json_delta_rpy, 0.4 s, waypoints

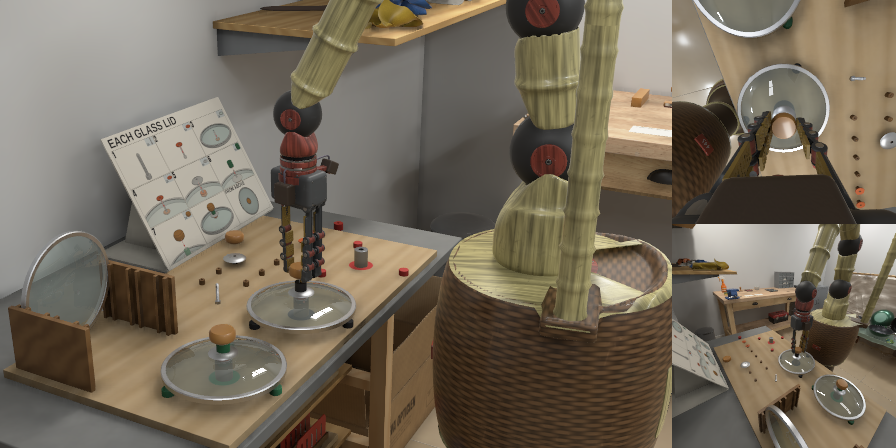R 452 10 116, 0 -1 -100, 93 -36 0, 40. Base. Camera -52 1391 772, 28 -89 -37, -95 -30 1

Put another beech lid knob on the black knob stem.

{"arm": {"position": {"x": -0.2, "y": -2.4, "z": -0.4}, "grip": 0.24}, "base": {"forward": 0.0, "left": -0.1, "turn_left": 0.0}}
